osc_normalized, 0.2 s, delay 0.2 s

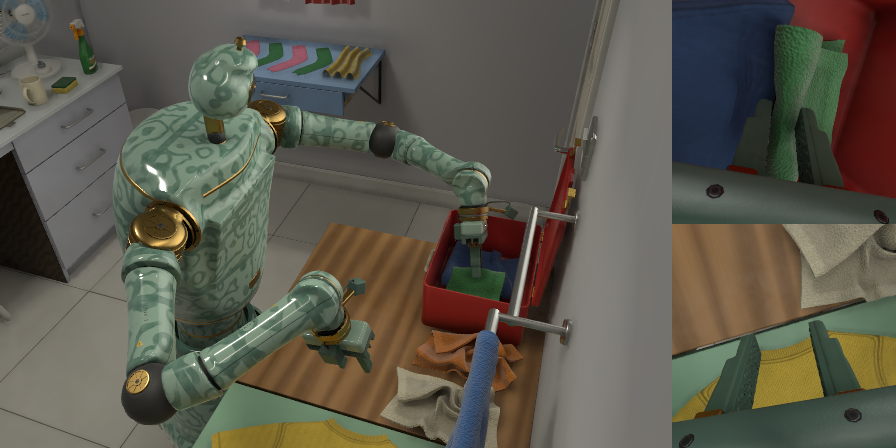R 511 -275 151, 21 25 -95, 98 -6 20, 39. L 674 131 67, 22 -47 -85, -2 -88 48, 20. Base. Camera 752 -948 1026, -29 74 -61, 94 34 -4

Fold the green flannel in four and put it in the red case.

[0.000, 0.000, 0.000, 0.000, 0.000, 0.000, 0.29, -0.003, 0.004, 0.038, 0.072, 0.003, 0.002, 0.45, 0.000, 0.000, 0.000]
